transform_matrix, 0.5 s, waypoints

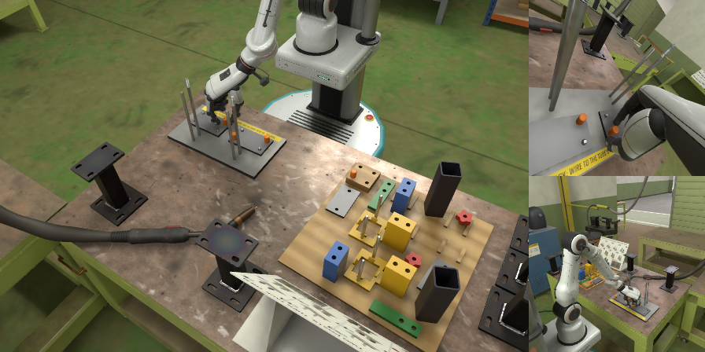R 530 -80 44, 3 -4 -100, 71 -70 5, 15, tips 22 41 176, 22 92 178, 9 61 105, -14 57 94, -30 55 85. Base. Camera 1315 675 981, -52 -40 -76, -56 82 -5
matrix: 0.700 0.714 0.029 0.530 0.714 -0.698 -0.043 -0.080 -0.010 0.050 -0.999 0.044; gripper: 0.015; thumb: 0.022 0.041 0.176; index: 0.022 0.092 0.178; middle: 0.009 0.061 0.105; ring: -0.014 0.057 0.094; little: -0.030 0.055 0.085
base: 0.000 0.000 0.000

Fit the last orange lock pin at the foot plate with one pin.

matrix: 0.710 0.704 0.029 0.530 0.705 -0.709 -0.035 -0.057 -0.004 0.045 -0.999 0.072; middle: 0.009 0.062 0.105
